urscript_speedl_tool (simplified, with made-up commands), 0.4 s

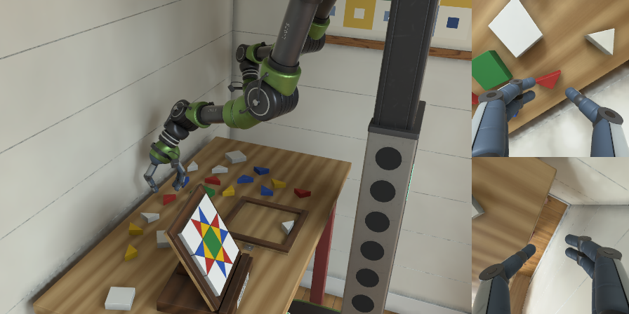R 74 755 1870, 0 100 0, -14 0 99, 45, tips 0 -32 146, 12 31 147, -12 31 147. L -191 793 1375, 0 100 0, -91 0 -42, 46, tips 0 32 145, 12 -31 146, -12 -31 146. Base. Camera 846, 1 45 89, 100 -3 0

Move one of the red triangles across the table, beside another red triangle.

right: speedl(in_tool([0.000, 0.000, 0.000, 0.00, 0.00, 0.00]), a=5)
right: rq_move(163)
right: set_thumb([0.000, 0.000, 0.000])
right: set_index([0.000, 0.000, 0.000])
right: set_middle([0.000, 0.000, 0.000])
left: speedl(in_tool([0.002, -0.001, -0.001, 0.00, 0.00, 0.00]), a=5)
left: rq_move(162)
left: set_thumb([0.000, 0.000, 0.000])
left: set_index([0.000, 0.000, 0.000])
left: set_middle([0.000, 0.000, 0.000])
set_base([0.000, 0.000, 0.000])
